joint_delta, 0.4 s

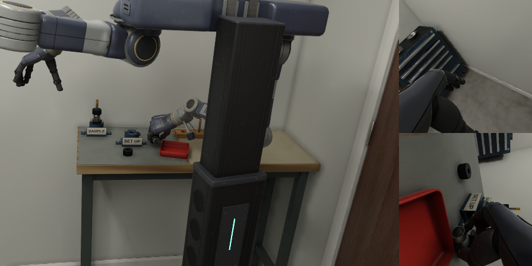R joints 14 8 -29 79 37 -45 -98, 523 -53 28, 61 -7 -79, 12 99 0, 9, tips 15 30 124, 17 65 125, 6 43 67, -9 40 59, -21 39 54. L joints 103 99 -89 130 61 -71 87, 360 400 314, 11 -9 -99, -65 -76 0, 96, tips 15 12 123, 21 -106 124, 4 -106 125, -13 -107 122, -28 -104 102. Torso joints 699. Base. Camera -956 568 704, 81 -45 -37, -44 -89 11

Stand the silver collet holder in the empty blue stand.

R488533502513473434594491t502523491i503477491m500500497r500500499l500501498 B500500500
